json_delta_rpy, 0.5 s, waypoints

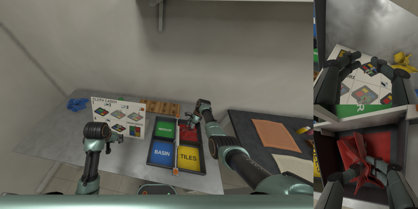R 545 -258 861, -20 23 -95, 96 -16 -24, 0, tips 0 -9 145, 12 7 146, -12 8 146. L 385 247 987, 21 0 -98, -17 98 -4, 20, tips 0 19 146, 12 -18 146, -12 -18 146. Base. Head 0 49. Camera 132 0 1610, 66 0 -75, 0 -100 0

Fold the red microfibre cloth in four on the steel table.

{"right": {"position": {"x": 10.0, "y": -2.0, "z": -20.0}, "rotation": {"roll": -0.3, "pitch": -1.5, "yaw": 0.0}, "thumb": {"thumb_x": 0.0, "thumb_y": 4.3, "thumb_z": -2.0}, "index": {"index_x": 0.0, "index_y": -4.6, "index_z": -2.1}, "middle": {"middle_x": 0.0, "middle_y": -3.0, "middle_z": -1.5}}, "left": {"position": {"x": 0.4, "y": -0.5, "z": 0.6}, "rotation": {"roll": 0.0, "pitch": 0.2, "yaw": 0.0}, "thumb": {"thumb_x": 0.0, "thumb_y": 0.0, "thumb_z": -0.1}, "index": {"index_x": 0.0, "index_y": -0.1, "index_z": 0.0}, "middle": {"middle_x": 0.0, "middle_y": -0.1, "middle_z": 0.0}}, "base": {"forward": 0.6, "left": -0.1, "turn_left": 0.0}}
